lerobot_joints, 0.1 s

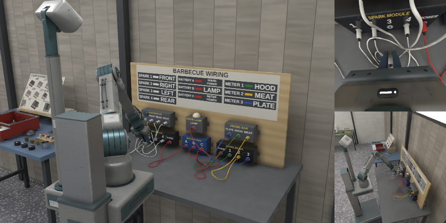R joints -38 48 -23 102 -17 4 52, 665 170 62, 54 -7 -84, -15 -99 -1, 12. Torso joints 554. Camera -1038 -739 773, 88 40 -27, 41 -91 -2
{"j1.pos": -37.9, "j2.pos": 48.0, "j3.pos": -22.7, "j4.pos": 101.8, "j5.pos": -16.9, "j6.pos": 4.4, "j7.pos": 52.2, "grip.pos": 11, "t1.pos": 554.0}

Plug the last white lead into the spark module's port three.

{"j1.pos": -42.5, "j2.pos": 46.0, "j3.pos": -24.5, "j4.pos": 102.7, "j5.pos": -15.8, "j6.pos": 6.9, "j7.pos": 53.6, "grip.pos": 0, "t1.pos": 554.0}
